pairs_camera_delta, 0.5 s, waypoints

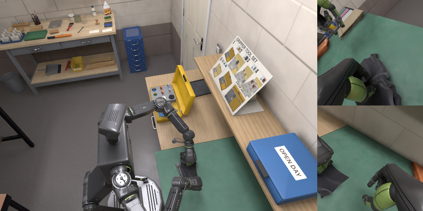R 212 478 1274, 2 52 85, 98 -18 9, 11, tips 15 28 124, 15 65 125, 6 43 74, -10 40 66, -21 39 60. L 206 410 1482, 6 66 75, -6 -75 66, 0, tips 16 -41 123, 16 -56 124, 7 -45 63, -10 -43 56, -22 -42 51. Base. Camera 1397, -6 -68 -73

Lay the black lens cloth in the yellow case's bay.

R: position x=+0 y=+0 z=+0 rotation rx=+0.0 ry=-0.4 rz=-0.2 thumb thumb_x=+0 thumb_y=+0 thumb_z=+0 index index_x=+0 index_y=+0 index_z=+0 middle middle_x=+0 middle_y=+0 middle_z=+0 ring ring_x=+0 ring_y=+0 ring_z=+0 little little_x=+0 little_y=+0 little_z=+0 | L: position x=-7 y=-79 z=-86 rotation rx=-2.0 ry=+0.0 rz=+0.1 thumb thumb_x=+0 thumb_y=-9 thumb_z=-3 index index_x=+1 index_y=+8 index_z=-3 middle middle_x=+0 middle_y=+1 middle_z=+1 ring ring_x=-1 ring_y=+0 ring_z=+1 little little_x=+1 little_y=+1 little_z=+1
